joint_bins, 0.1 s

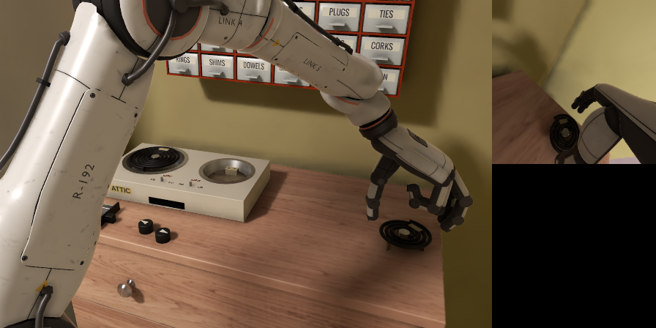R joints 2 26 91 -58 57 66, 726 -127 68, 1 -1 -100, 53 -85 1, 110, tips 22 1 176, 34 132 178, 9 132 178, -14 57 94, -30 55 85. Torso joints 537. Base. Camera 7 -363 505, 66 61 -43, 68 -74 0

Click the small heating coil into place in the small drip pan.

128 129 131 127 125 133 205 128 128 128 128 128 128 128 128 128 128 128 128 128 128 128 128 128 128 128
